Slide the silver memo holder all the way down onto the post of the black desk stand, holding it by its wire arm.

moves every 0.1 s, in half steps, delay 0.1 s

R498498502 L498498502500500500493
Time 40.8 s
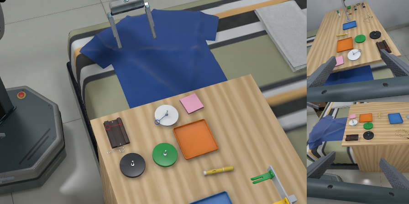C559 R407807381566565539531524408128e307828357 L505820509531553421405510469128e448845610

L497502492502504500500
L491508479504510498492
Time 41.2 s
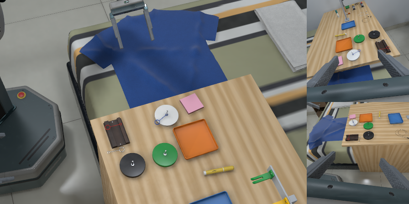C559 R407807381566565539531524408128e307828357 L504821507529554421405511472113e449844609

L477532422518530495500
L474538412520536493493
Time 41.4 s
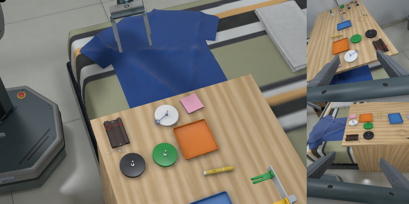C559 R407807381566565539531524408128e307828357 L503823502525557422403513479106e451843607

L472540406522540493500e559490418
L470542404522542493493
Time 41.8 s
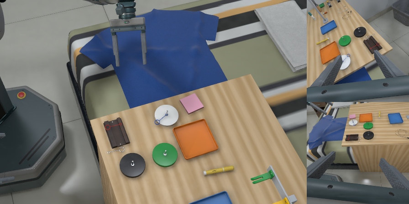C559 R407807381566565539531524408128e307828357 L499830487510566426402517502092e460841596

L470544404523540491500
L470546404525540492493
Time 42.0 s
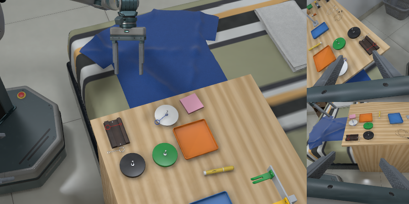C559 R407807381566565539531524408128e307828357 L497834479504570429403519514084e465840588

L470546406524540494500
L470548406524540494493e534486380
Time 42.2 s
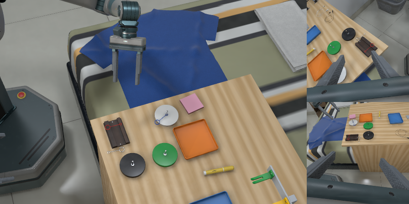C559 R407807381566565539531524408128e307828357 L494838471497575434406520526077e468839580

L472548406522540493500e526486379
L472550406523542491492e522482377
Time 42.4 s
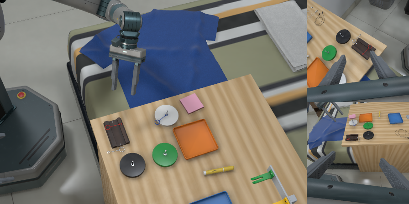C559 R407807381566565539531524408128e307828357 L492842463491579440409519538070e471838570

L472550408523542491500e518478379
L472552410523540491493
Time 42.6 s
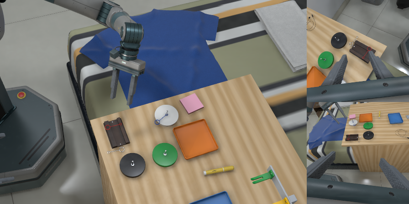C559 R407807381566565539531524408128e307827357 L490846456486583446415518549062e473837561

L472554412523540491500
L474556412523540491493
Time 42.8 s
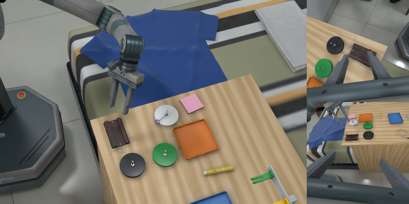C559 R407807381566565539531524408128e307828357 L488851448482587453422516560055e474835551

L473560414525540492500
L475562418525540492492
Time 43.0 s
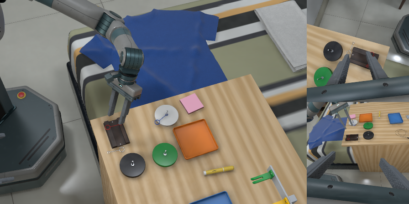C559 R407807381566565539531524408128e307828357 L486855441479590461429513569048e475833542

L477566420523540491500
L477570426522540493500
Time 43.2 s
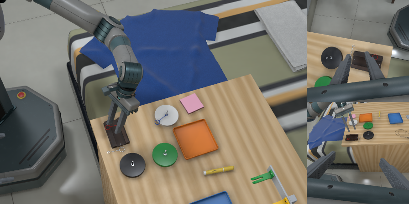C559 R407807381566565539531524408128e307827357 L484860434477593470438510578040e474830532

L480572437520538493500
L483570449518534493500
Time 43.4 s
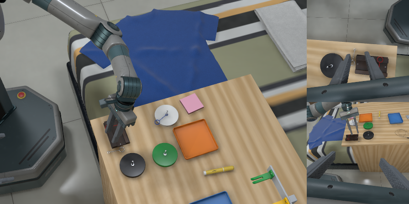C559 R407807381566565539531524408128e307827357 L482866428475595479447505585040e473827523

L488562465514524493500
L493550480508514495500e475500450
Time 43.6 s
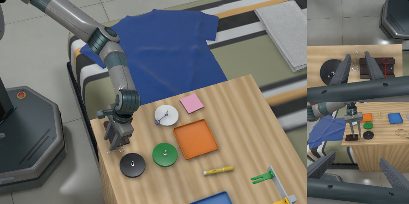C559 R407807381566565539531524408128e307827357 L481872424475596486455501589040e471825514

L497536490
hold
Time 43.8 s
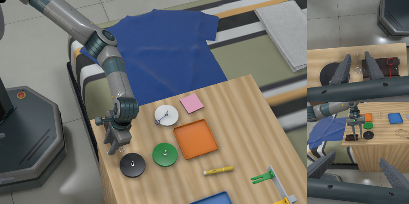C559 R407807381566565539531524408128e307827357 L480876422476597490459499591040e469824509

L498508500
hold
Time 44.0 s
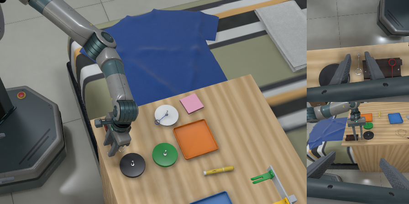C559 R407807381566565539531524408128e307827357 L480878422476597490459500591040e468825508

hold
hold
hold
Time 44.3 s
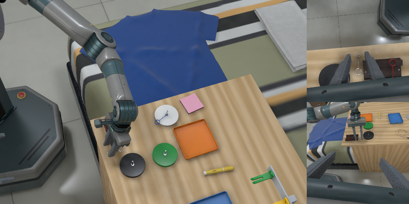C559 R407807381566565539531524408128e307827357 L480878422477597490459500591040e468825508

hold
L500496504
L500496506
hold
L498496504
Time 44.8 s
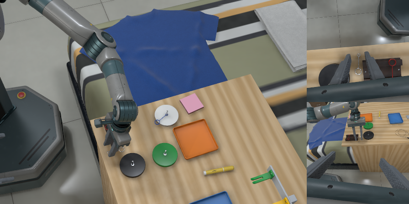C559 R407807381566565539531524408128e307828357 L480878422477597490459500591040e468825508

hold
hold
L498498502500500500495
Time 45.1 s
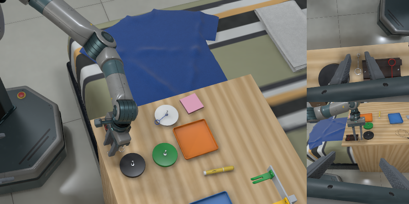C559 R407807381566565539531524408128e307828357 L480878422477597490459500591040e468825509

L500500502
L500504502498500500490
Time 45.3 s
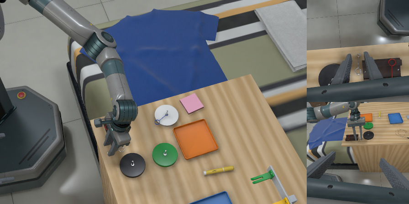C559 R407807381566565539531524408128e307828357 L480878422477597490459500591035e468825509

L502508502
L502512502498502500492
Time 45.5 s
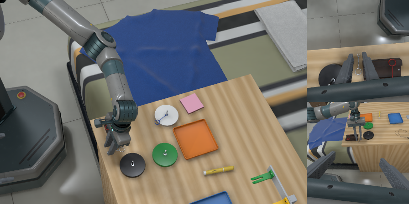C559 R407807381566565539531524408128e307828357 L480878422477597489459500591025e468825509

L502512502
L500514502500502500496
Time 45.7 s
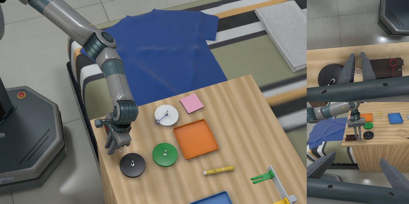C559 R407807381566565539531524408128e307828357 L480880422477597489459500591017e468826509

L500514502500500500500
L498514502
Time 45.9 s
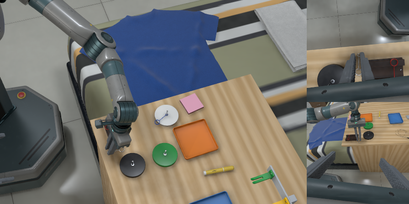C559 R407807381566565539531524408128e307828357 L480881422476597489460500592013e467826509

L500512502
L498512502
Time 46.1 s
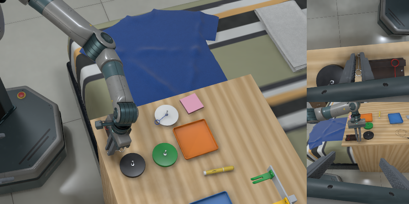C559 R407807381566565539531524408128e307828357 L480882422476597489460500592013e467827509

L500510502
L498510502
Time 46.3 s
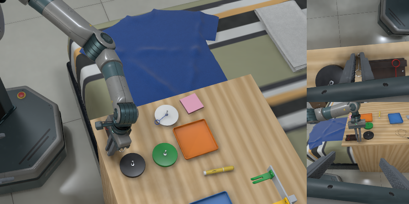C559 R407807381566565539531524408128e307828357 L480883422476597489460500591013e467827509

L500508504
L498506504
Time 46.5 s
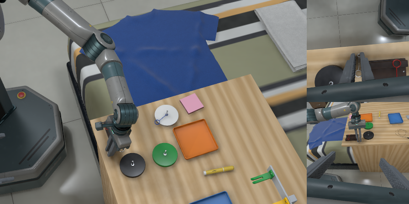C559 R407807381566565539531524408128e307827357 L480884421476597489460500591013e467827509

L500506504
L500506504
L500498502
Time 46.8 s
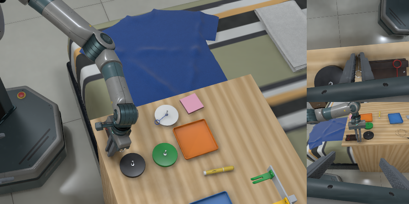C559 R407807381566565539531524408128e307827357 L480884422477597489460500591013e467827509

hold
hold
hold
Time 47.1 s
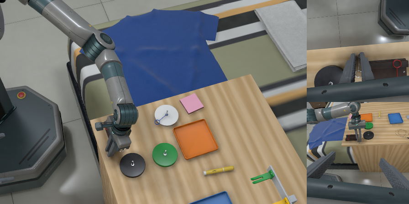C559 R407807381566565539531524408128e307828357 L480884421476597489460500591014e467827508

L500498504
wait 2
L500498500500498500500
L500498494500494500500
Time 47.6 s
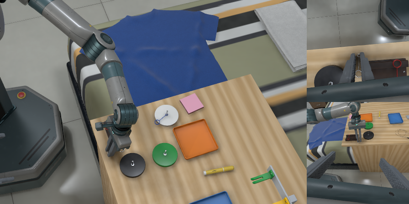C559 R407807381566565539531524408128e307828357 L480884422476597489460500591013e467827509

L503498488500490500500
L507498482500488500500
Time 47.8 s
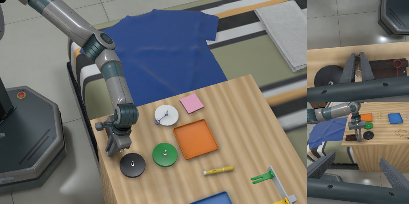C559 R407807381566565539531524408128e307827357 L481884421476597489459500591014e467827508

L509498483500484500500
L509498483498484500500
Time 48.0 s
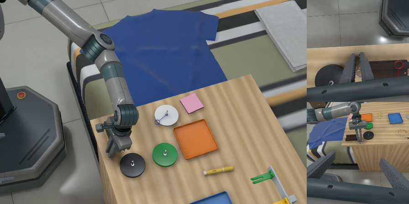C559 R407807381566565539531524408128e307827357 L481884420477597489456500590013e466827507

L509496489498484500500
L508496497
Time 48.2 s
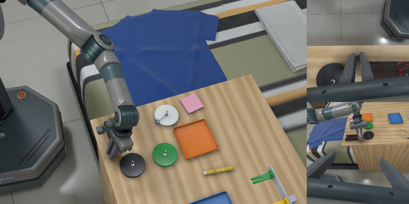C559 R407807381566565539531524408128e307828357 L482884418477597488452500588013e466826506

L510494507500492500500
L511492515
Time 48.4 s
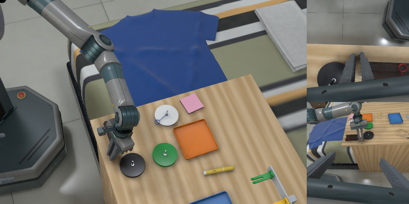C559 R407807381566565539531525408128e307828357 L482884417478597486449500586013e466826506

L513492519
L513494519
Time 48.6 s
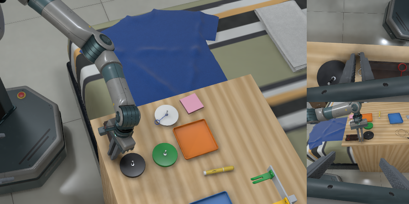C559 R407807381566565539531525408128e307827357 L483884418478597486447500585013e466826506

hold
hold
